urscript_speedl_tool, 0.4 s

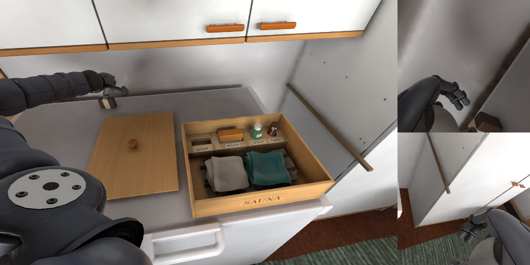R 468 310 48, 0 100 0, 60 0 80, 32, tips 15 23 124, 24 70 125, 6 71 125, -10 40 66, -21 39 60. L -401 452 704, -34 89 31, -7 31 -95, 35, tips 15 -22 124, 23 -72 125, 6 -72 125, -10 -40 66, -21 -39 59. Base. Head 37 45. Camera 544, 0 71 71, 100 0 0

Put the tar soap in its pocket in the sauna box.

speedl(in_tool([0.000, 0.000, 0.000, 0.00, 0.00, 0.00]), a=5) # right
rq_move(168) # right
set_thumb([0.000, 0.000, 0.000]) # right
set_index([0.000, 0.000, 0.000]) # right
set_middle([0.000, 0.000, 0.000]) # right
set_ring([0.000, 0.000, 0.000]) # right
set_little([0.000, 0.000, 0.000]) # right
speedl(in_tool([-0.072, -0.018, 0.045, 0.01, 0.00, 0.00]), a=5) # left
rq_move(163) # left
set_thumb([0.000, 0.000, 0.000]) # left
set_index([0.000, 0.000, 0.000]) # left
set_middle([0.000, 0.000, 0.000]) # left
set_ring([0.000, 0.000, 0.000]) # left
set_little([0.000, 0.000, 0.000]) # left
set_base([0.000, 0.000, 0.000])
set_head([0.00, 0.00])
